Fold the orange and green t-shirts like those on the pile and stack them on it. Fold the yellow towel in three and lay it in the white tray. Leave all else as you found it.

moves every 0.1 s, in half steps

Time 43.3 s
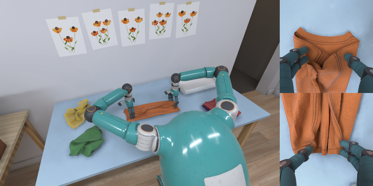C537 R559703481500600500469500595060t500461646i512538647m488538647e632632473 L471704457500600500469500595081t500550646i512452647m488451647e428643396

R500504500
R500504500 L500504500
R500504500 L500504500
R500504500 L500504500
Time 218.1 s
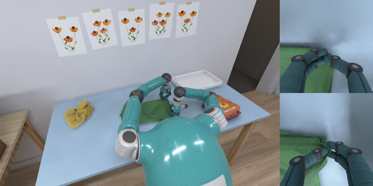C537 R550701432491599492518494402000t500496641i512507645m488506644e620675458 L543702496502598520598494518000t500504641i512494645m488493644e489645432

R504498516490500492500e503478503 L506512501
R498490519488498492500e504476507 L502506500
R497486523490498494500e502474508 L500504500
R498488525493498495500e501476506 L500502500
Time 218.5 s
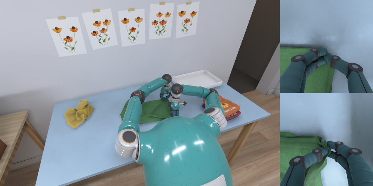C537 R550700436496599485518486403000t500496641i512507645m488506644e620670460 L544704496502598520598494518000t500504641i512494645m488493644e490646432

R498494525490500494500e499480504
R498500527490500494500e501484504
R496504530493500495500e503486503
R498508527493500495500e498490502
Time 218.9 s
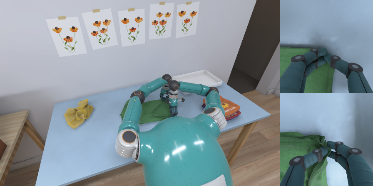C537 R550700442500598478517478404000t500496641i512507645m488506644e620666460 L544704496502598520598494518000t500504641i512494645m488493644e489647432

R498510525493500495500e498490502
R498512519e502488502
R499510513498498498500e502490502
R500506508e500494500
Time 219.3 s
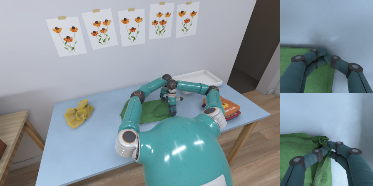C537 R550702446503597474517474405000t500496641i512507645m488506644e620664461 L544704496502598520598494518000t500504641i512494645m488493644e489647432

hold
hold
hold
R496496501506502501500
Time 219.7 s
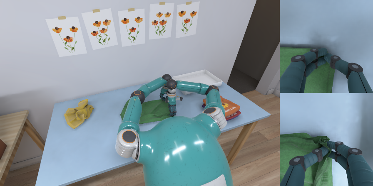C537 R550702447503597474517474405000t500496641i512507645m488506644e620664461 L544704496502598520598494518000t500504641i512494645m488493644e490646432

R495494503515502503500e503478503
R493494504517502504500
R495494505517500504500e504474501
R495496507517500504500
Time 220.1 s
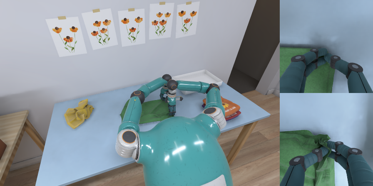C537 R548701448501599486517486402000t500496641i512507645m488506644e621659461 L544704496502598520598494518000t500504641i512494645m488493644e489647432

R495500507515500505500
R497502503509500504500
hold
hold
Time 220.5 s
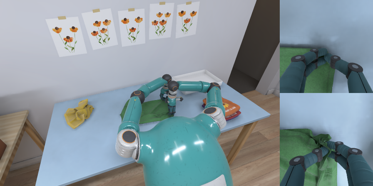C537 R547701449498600493517494402000t500496641i512507645m488506644e621658461 L544704496502598520598494518000t500504641i512494645m488493644e490647432

hold
Re502474500
Re510454500
R500498500e508446498
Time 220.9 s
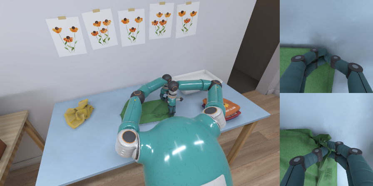C537 R548701449498600493517494402000t500496641i512507645m488506644e622653461 L544704496502598520598494518000t500504641i512494645m488493644e490647432

Re505448497
Re503446495
Re503450495
Re499458496
